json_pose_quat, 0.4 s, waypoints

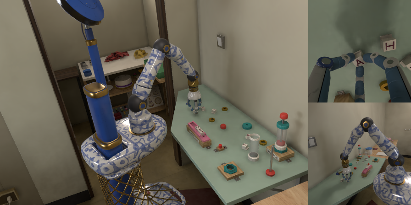R 483 -13 33, 0 0 -100, 43 -90 0, 21, tips 0 -19 146, 14 8 145, -17 10 146. Camera -607 -1179 980, 48 74 -47, 79 -60 -13
{"arm": {"position": [0.483, -0.013, 0.033], "rotation": [0.002, 0.975, 0.221, 0.002], "gripper": 0.021, "thumb": [0.000, -0.019, 0.146], "index": [0.014, 0.008, 0.145], "middle": [-0.017, 0.010, 0.146]}}

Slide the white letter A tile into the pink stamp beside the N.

{"arm": {"position": [0.465, -0.041, 0.102], "rotation": [-0.001, 0.990, 0.144, 0.001], "gripper": 0.006, "thumb": [0.000, -0.012, 0.143], "index": [0.006, 0.004, 0.141], "middle": [-0.008, 0.003, 0.141]}}
